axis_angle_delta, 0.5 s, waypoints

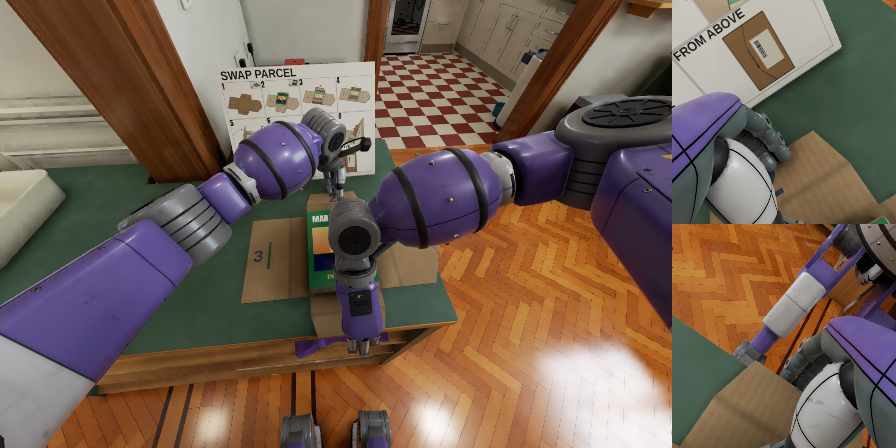R 295 -60 15, 21 0 -98, -97 -9 -21, 58, tips 15 10 124, 20 83 125, 4 83 125, -12 84 122. L 616 -36 28, -30 -12 -95, -95 -1 31, 57, tips 15 -10 124, 21 -82 125, 4 -82 125, -12 -83 121. Base. Camera 171 -4 475, 61 -3 -79, -5 -100 0

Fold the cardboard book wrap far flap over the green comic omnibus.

right position: -0.1 0.0 0.2; gripper: 5.7; thumb: 0.0 0.0 0.0; index: 0.1 -0.1 0.0; middle: 0.0 -0.1 0.0; ring: 0.0 0.1 0.0
left position: 0.0 0.1 -0.5; rotation: -0.04 -0.60 0.80 0.1; gripper: 5.8; thumb: 0.0 0.0 0.0; index: 0.0 0.0 0.0; middle: -0.1 -0.3 0.1; ring: 0.0 -0.1 0.0
base: 0.0 0.0 0.0
